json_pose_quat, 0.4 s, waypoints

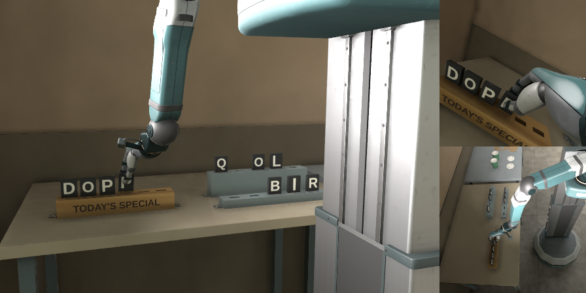R 283 -604 894, 31 -28 -91, 1 -95 30, 5, tips 15 36 124, 21 57 125, 5 56 125. Base. Camera 377 584 1153, -29 -94 -14, -95 30 0
{"arm": {"position": [0.283, -0.604, 0.894], "rotation": [0.149, 0.976, 0.031, 0.156], "gripper": 0.005, "thumb": [0.015, 0.036, 0.124], "index": [0.021, 0.057, 0.125], "middle": [0.005, 0.056, 0.125]}, "base": [0.000, 0.000, 0.000]}

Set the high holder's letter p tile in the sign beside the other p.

{"arm": {"position": [0.285, -0.607, 0.890], "rotation": [0.113, 0.982, 0.027, 0.147], "gripper": 0.000, "thumb": [0.016, 0.051, 0.119], "index": [0.020, 0.049, 0.122], "middle": [0.005, 0.051, 0.123]}}
